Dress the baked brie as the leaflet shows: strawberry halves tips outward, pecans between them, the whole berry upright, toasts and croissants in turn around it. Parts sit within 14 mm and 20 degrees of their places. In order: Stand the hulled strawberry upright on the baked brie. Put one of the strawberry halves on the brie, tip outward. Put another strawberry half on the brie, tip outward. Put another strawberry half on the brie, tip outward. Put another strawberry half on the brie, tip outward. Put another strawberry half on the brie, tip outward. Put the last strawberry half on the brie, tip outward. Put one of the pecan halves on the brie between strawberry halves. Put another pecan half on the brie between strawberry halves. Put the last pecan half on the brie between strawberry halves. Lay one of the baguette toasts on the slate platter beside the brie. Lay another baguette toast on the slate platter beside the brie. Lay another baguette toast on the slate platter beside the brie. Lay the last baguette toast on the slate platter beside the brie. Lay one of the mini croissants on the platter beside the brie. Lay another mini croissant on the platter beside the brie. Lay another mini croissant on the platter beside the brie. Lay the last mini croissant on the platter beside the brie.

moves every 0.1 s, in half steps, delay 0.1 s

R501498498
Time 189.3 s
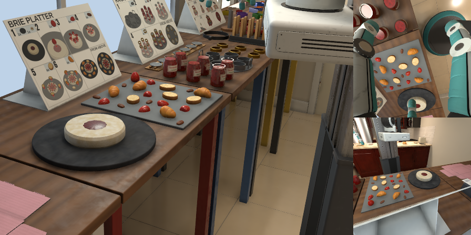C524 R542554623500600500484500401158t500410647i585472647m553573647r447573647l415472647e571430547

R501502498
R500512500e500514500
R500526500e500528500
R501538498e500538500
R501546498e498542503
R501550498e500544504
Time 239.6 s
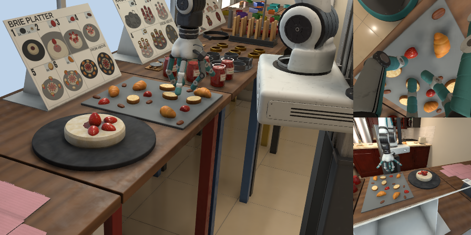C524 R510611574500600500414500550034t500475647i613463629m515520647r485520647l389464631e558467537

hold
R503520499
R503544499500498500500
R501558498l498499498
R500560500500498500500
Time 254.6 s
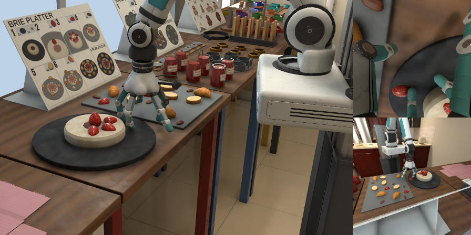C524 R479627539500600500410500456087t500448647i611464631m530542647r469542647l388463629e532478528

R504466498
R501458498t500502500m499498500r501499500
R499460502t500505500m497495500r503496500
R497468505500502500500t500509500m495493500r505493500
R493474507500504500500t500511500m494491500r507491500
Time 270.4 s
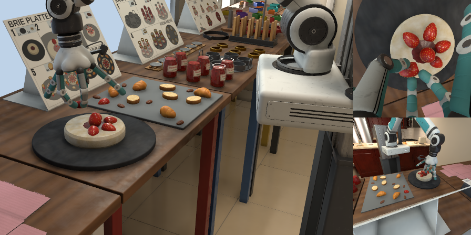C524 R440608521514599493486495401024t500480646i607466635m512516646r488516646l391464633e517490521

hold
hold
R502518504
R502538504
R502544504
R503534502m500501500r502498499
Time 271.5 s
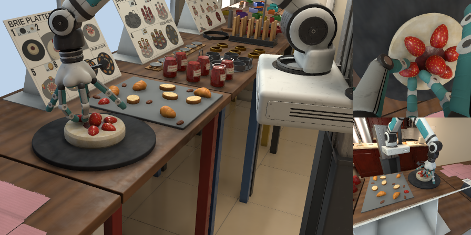C524 R440618521514599493486495401024t500480646i607466635m512516646r488517646l391464633e513495522

Rt500499500m501501500r499501500
Rt500498500m501502500
Rt500497500i503499498m501502500r499502500l498500498
Ri504498496m501502500l497499497
Ri504498496
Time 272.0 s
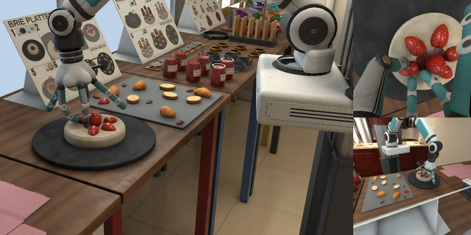C524 R440618521514599493486495401028t500478647i608465634m513517646r487517646l391464633e513495522

Ri504499496
Ri504499496l496499496
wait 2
R502476501500498500500l498499498
R502456508499496502500
R504444538500488504500
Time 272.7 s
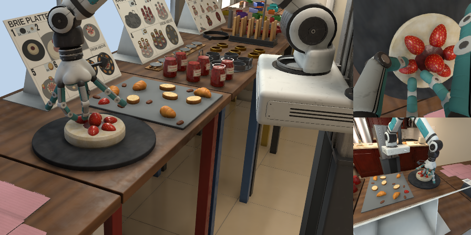C524 R440615522514599493487495401030t500477646i608465633m514518646r487518646l391465633e513494522

R511448571500478507500t500498500m501502500r499502500l496499496
R512464596500474507500
R512484607500474507500
R510498611501476506500r499501500
R512502610503476507500
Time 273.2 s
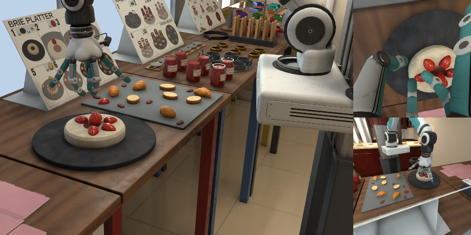C524 R441606543509599495508494400034t500475647i608465633m515520646r486520646l391465633e520488529

R512504610502474508500
R512504610502474508500
R511506605503474507500
R509510596503474507500
R509516575503474507500
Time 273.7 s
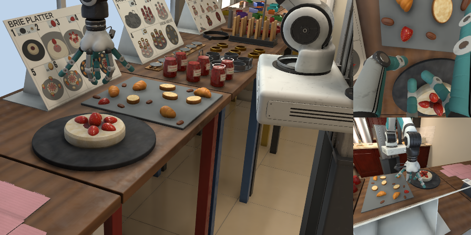C524 R444608572503600498532497405035t500475646i608465633m515520646r485521646l391465633e521490541

R508516550503478507500
R504510524504486505500
R503502507
hold
hold
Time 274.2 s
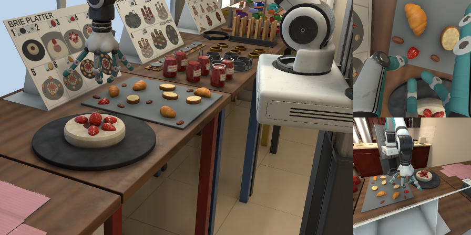C524 R444611582500600500544500410035t500475646i608465633m515520646r485521646l391465633e522492546

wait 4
R503498499
hold
hold
R501522498
R502546497
R502560497
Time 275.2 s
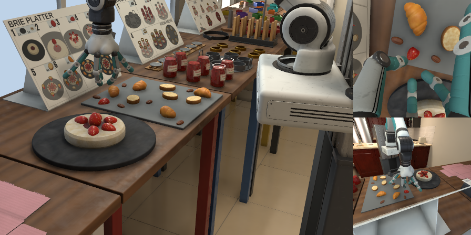C524 R445614581500600500544500410035t500475646i608465633m515520646r485521646l391465633e521492546

R503560499
R503552499
R503540499
R502526501
R503516499
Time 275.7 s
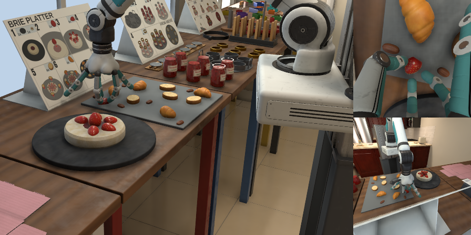C524 R445628581500600500544500410035t500475646i608465633m515520646r485521646l391465633e516499549

R503506499
R503502499
hold
Rt500501500m499499500r501499500
Rt500504500m498497500r502497500
hold
Rt500504500m498497500r502497500
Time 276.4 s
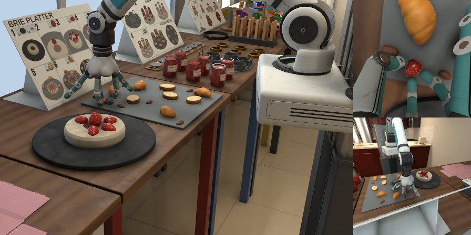C524 R444630581500600500544500410032t500476646i608465633m514519646r486520646l391465633e515500549

Rt500504500m498497500r502497500
Rt500504500m498497500r502497500
Rt500499500m500501500r503496500
Rt500501499m499499499r500499499
Rt500502499i503499497l498499498
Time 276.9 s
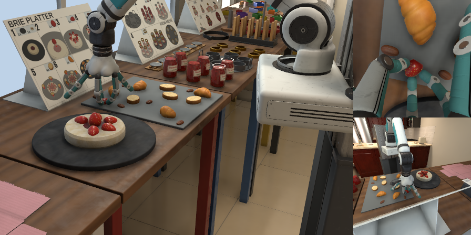C524 R444629581499600500544500410025t500480647i608465633m512517647r488516647l391465633e515500549

Ri502499498l499500499
hold
Ri502499499r501500500
hold
R503498499
R503484499i499500501m500498500r500499500l498499498
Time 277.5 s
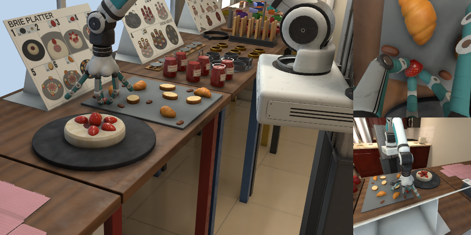C524 R444630581499600500544501410024t500480646i608465633m512517646r488516646l393465634e515500549

R502464497
R501440479501502498500
R498428458501504498500i500500499m499498499
R496436433501506498500
R496454414500506496500
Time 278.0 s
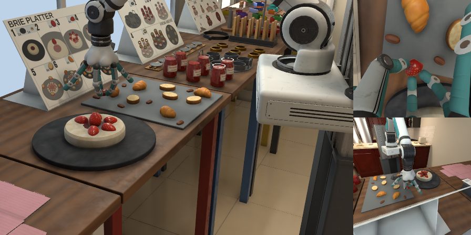C524 R444619577500600501543501410024t500480646i608465634m513517647r488516646l394465635e519494545

R494470406500506496500
R493478403502506497500
R494484401501506498500
R494484401501506498500
R494486401501506498500
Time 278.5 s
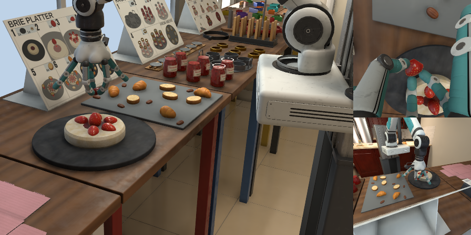C524 R442611552503600502537501407024t500480646i605466636m512517647r488516646l394465635e521487532

R494486401499504497500
R494486401499504497500
R495486404501506498500
R495490409501506498500
R496494417501506498500
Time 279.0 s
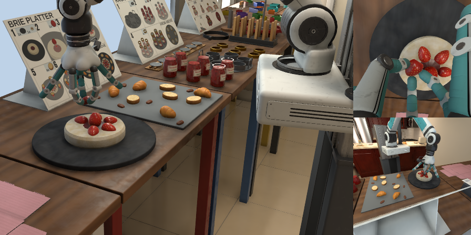C524 R440607525505600504532502405024t500480646i605466636m512517647r488516646l394465635e521486520

R496502436501506498500
R499506457501506498500
R501506479
hold
hold
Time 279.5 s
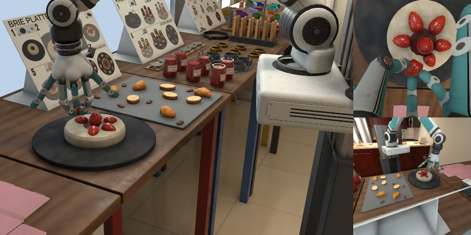C524 R439608510507600505528503404024t500480646i605466636m512517647r488516646l394465635e519488513

hold
hold
hold
R502498504
hold
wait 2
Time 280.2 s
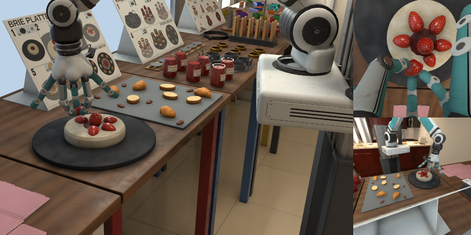C524 R439608510507600505528503404024t500480646i605466636m512517647r488516646l394465635e519488514

R502520501
R502540501
R502544501
R501534503
R503522502
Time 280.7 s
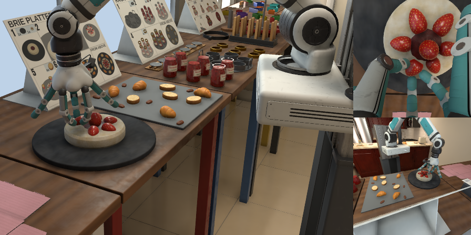C524 R439616510507600505528503404024t500480646i605466636m512517647r488516646l394465635e516491513

R503512502t500501500i504499497l498499498
R503504502i501500499m500499500l499500499
Rt500499500i500500501m500501500l499500500
Rm501501500r499501500
Rt500499500m501501500
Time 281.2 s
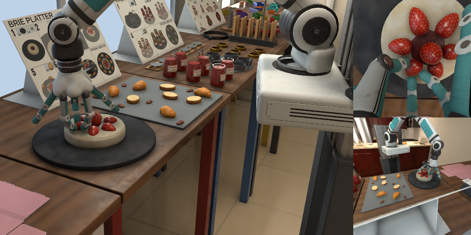C524 R439619510507600505528503404025t500480647i606465636m513518647r488516646l395466636e515493513

Rt500497500i501500499m502502500r498503500l498499498
Rt500497500i505498496l496499497
Rm501501500l495498496
Ri504499497l496498496
Ri504499497l497499497
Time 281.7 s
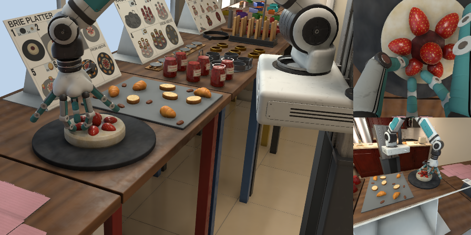C524 R439619510507600505528503404031t500477647i607465634m514519647r486518646l389464631e515492513

Ri504499496r500501501
Ri504499496l496499496
hold
R502496501i502499498
R502486501
R502472501
R503458502498500503500
R503450502496500507500i504499496
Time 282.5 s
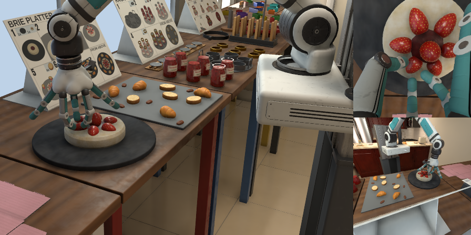C524 R439616510507600505528503404032t500476647i608465634m514519647r486519647l390464631e516491513

R503454502492500509500
R503466502492500509500
R503480502
R502492501499500502500
hold
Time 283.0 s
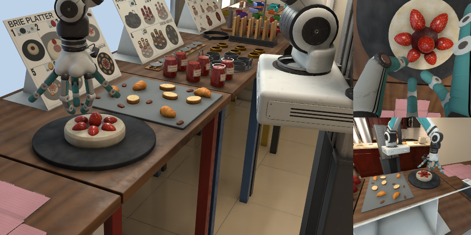C524 R440606510500600500528500404032t500476647i608465634m514519647r486519647l390464631e522485515

hold
Rt500499500r499500500
Rt500490503m505508503r494508503
Rt500470506m518525506r482525506
Rt500447504m529540504r473538504
Rt500448498m530541498r470542498
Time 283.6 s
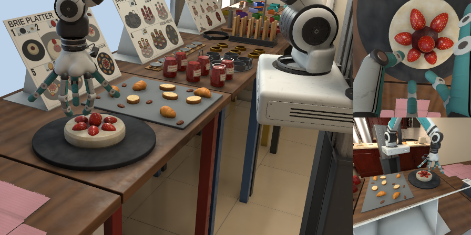C524 R439606510500600500528500404067t500457652i608465634m524533652r476533652l390464631e522485515

Rt500465494m524532494r476533494
Rt500481494
hold
hold
hold
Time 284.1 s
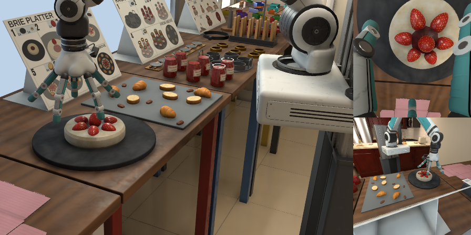C524 R439606510500600500528500404158t500409647i608465634m553572647r448572647l389464631e522485515

R505486508500496500500t500504500i505498495m499499499r501499499l498499498
R506476516500492500500t500508500m497497499r503496499
R512474529499490502500t500510500m495494500r505493500
R518482542500490500500t500511500m494493500r505492500
R518488557500490500500t500510500i504499496m494492500r506492500
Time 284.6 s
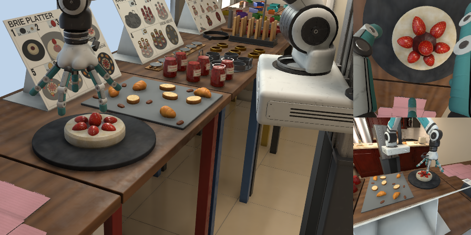C524 R441602514500600500533500406149t500418647i609464633m549567647r452567647l389464631e525482516

R520494565500490500500t500507500m494491500r506491500
R524502570500490500500t500505500m494491500r506491500
R524508570500490500500t500505500m494491500r506491500
R524512570500490500500t500506500m493491500r507491500
R523514572500492500500t500507500m493491500r507491500
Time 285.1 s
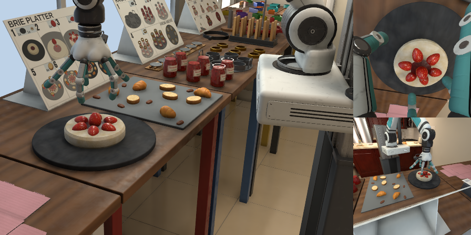C524 R446603532500600499542500409120t500429647i609464633m539554647r461554647l389464631e528480523

R525514573500492500500t500507500m493491500r507491500
R526514571502490501500t500508500m493491500r507491500
R524514570502490501500t500508500m493490500r507491500
R524516570500490500500t500508500m493490499r507490499
R524516570501490498500t500508500m493490495r507490495
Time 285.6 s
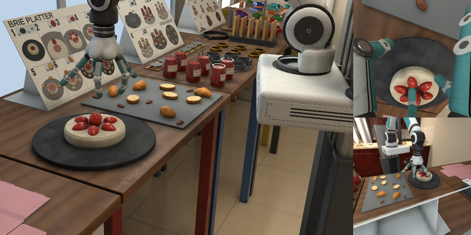C524 R452607551500600499550500413090t500441647i609464633m529540647r471541647l389464631e529480531

R524516570501490498500t500509500m493490491r507490491
R522516566502490501500t500510500m494491489r506491489
R522518562502492501500t500511497m494492490r506492490
R519518555500492500500t500511493m494492494r506492494
R516518549500490500500t500511489m494492497r506492497
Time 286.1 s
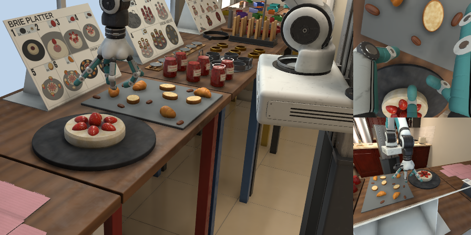C524 R457612568500600500557500418056t500456645i609464633m519526634r481526634l389464631e529482539

R512516536502490501500t500511489m496495499r504495499
R510516525502492501500t500511493m497496500r503496500
R507510514500494500500t500510496
Rt500508499
Rt500499501
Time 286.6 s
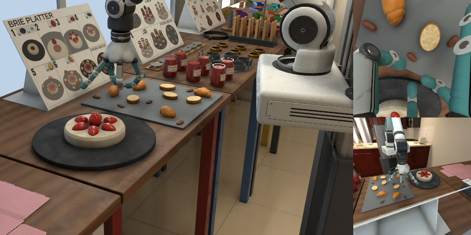C524 R460617576500600499563500423033t500473633i609464633m514519633r486519633l389464631e528485544

Rt500493501i503499498m499499499r501499499l500500499
Rt500502500i504499496m500500499r500500499l498500498
Rm501500500r499500500l497499497
R501498498t500507499m500500501r500500501l496499496
hold
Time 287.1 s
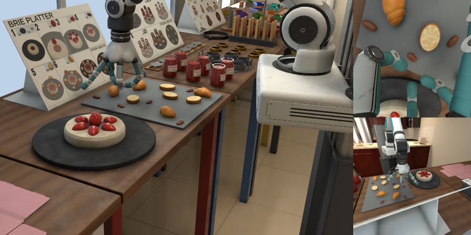C524 R460616576500600500563500423030t500476633i612464630m513518632r487518632l390464632e528485544

Rl497499497
Rl498499498
hold
Rl497499497
R502508501t500497500m502502500r498502500
R502524501500502500500
R500542500
R500556500
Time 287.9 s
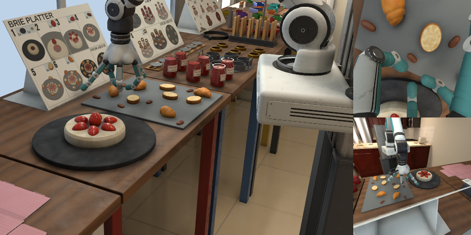C524 R459619576500600500563500422032t500475633i613463629m514519633r486519633l389464631e527486544

R502556501
R504548500
R503534499
R503522499
R500510500
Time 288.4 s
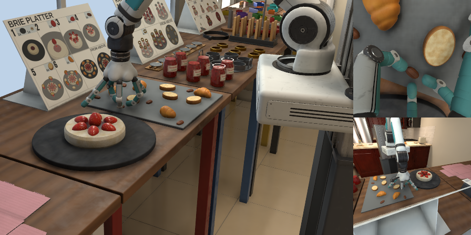C524 R459632576500600499563499422034t500474633i613463629m515520633r485520633l389464631e521493547

Rr500500499
Rt500502500m499499500r501498500
Rt500505500m497496500r503496500
hold
Rt500504500m497496500r503496500
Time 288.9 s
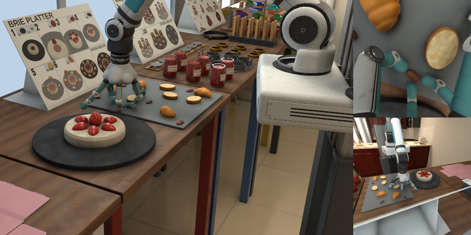C524 R459633576500600500563500422031t500477632i613463629m514519632r486519632l389464631e520494547

Rt500504500m497496500r503496500
Rt500504500m497496500r503496500
Rt500499500m499500500r501500500l498500498
Rt500500499i498501502m499499499r501499499l500500499
Ri496501503l501501501
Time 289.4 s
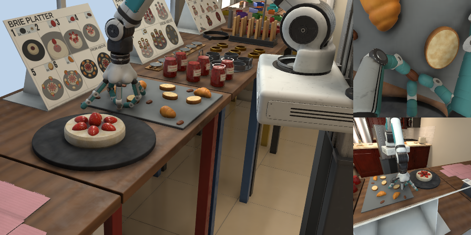C524 R459633576500600500563500422022t500481633i613463629m511515633r489515633l389464631e520494547

Rt500501499i496501504l501500501
Ri496501503
Ri496501503l500500499
Ri495502504
R503498499
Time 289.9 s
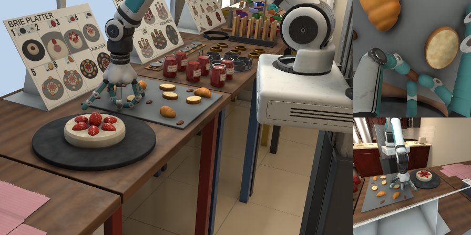C524 R459633576500600500563500422022t500480632i608465633m511515632r489515632l392465633e520494547

R503482499500502500500i497501503l504501503
R502462497498502499500i496501503l502501502
R495440485495504497500
R487428468492506495500l502501502
R476432444492508495500
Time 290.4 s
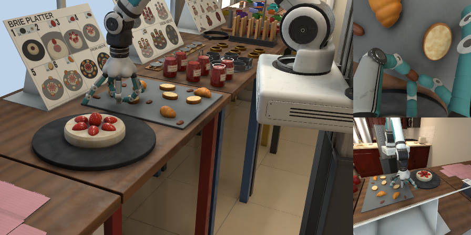C524 R459626574501600498561498421022t500480632i604466636m511515633r489515633l395466635e523490546

R468446427490508494500
R465460418490508494500
R462470414490508494500
R463478410491508492500
R463482410491508492500
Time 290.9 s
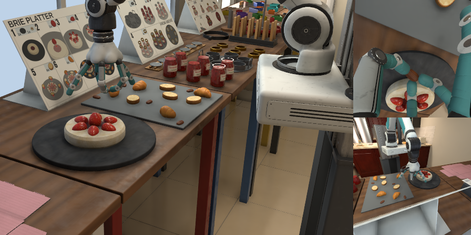C524 R450613555507599490555488417022t500480632i603466637m511515633r489515633l397467637e522487537

R464486415490508494500
R466488423490506494500
R474498441490506494500
R483506460490508494500
R492506483493506496500
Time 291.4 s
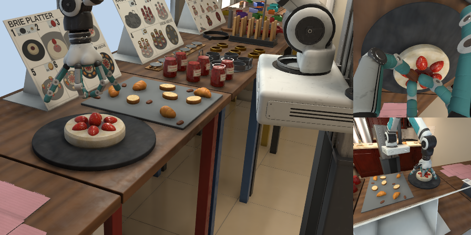C524 R441610533513597482548478415022t500480632i603466637m511515633r489515633l397467637e516492530

hold
hold
hold
hold
hold
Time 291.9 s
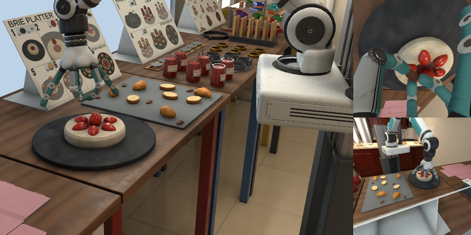C524 R440611531514597479545474415022t500480632i603466637m511515633r489515633l397467637e515494530

R503498502
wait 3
R502520501
R503540502
R503544502
R502534501
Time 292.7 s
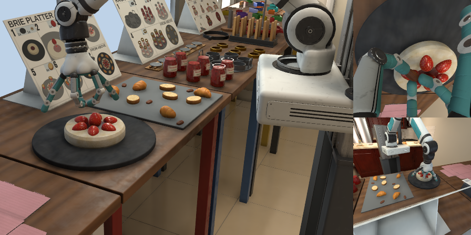C524 R440617531515597479545474415022t500480632i603466637m511515633r489515633l397467637e513496530

R503524499
R503512499t500501500
R503504502t500501500m500500499
Rt500499500m500501500r500501500
Rm501501500r499501500
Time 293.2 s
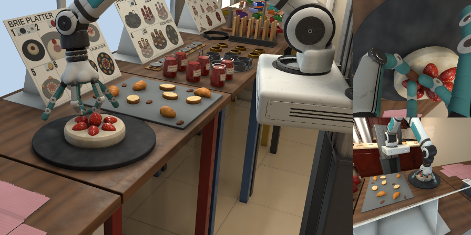C524 R440622531514597479545474415022t500480632i603466637m511515632r489515633l397467637e511499531

R502498501t500498500
Rt500497500i504499497m502503500r497504500l497499497
Ri506498495m502503500l494498495
Ri507498494l493497494
Ri506498495l494498495
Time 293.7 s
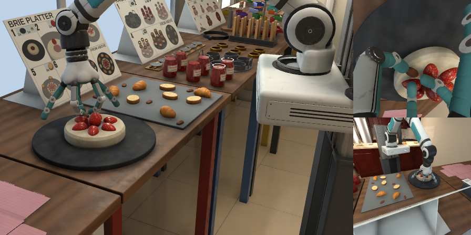C524 R440622531514597479545474415029t500477632i607465634m513518632r486518632l393466634e511499531

Rl496498496
Ri503499498
hold
Rl499500499
R502496501t500501500m499499500r501499500
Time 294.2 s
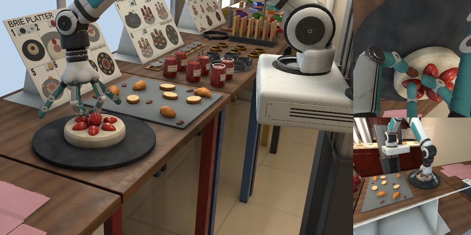C524 R440622531514597479545474415031t500477632i613463629m514519633r486519633l388463629e511499531

R502480501500502500500t500500501m499500500r501500500
R504460505501506498500t500501499i498501502m499499499r501499499l501500501
R507450523506518499500t500501500i500501500m499499500r501499500l499500500
R510450544509530497500t500501500i500500499m500499500r500499500
R514464564509536497500t500501500i499500500m499499500r501499500l502501502
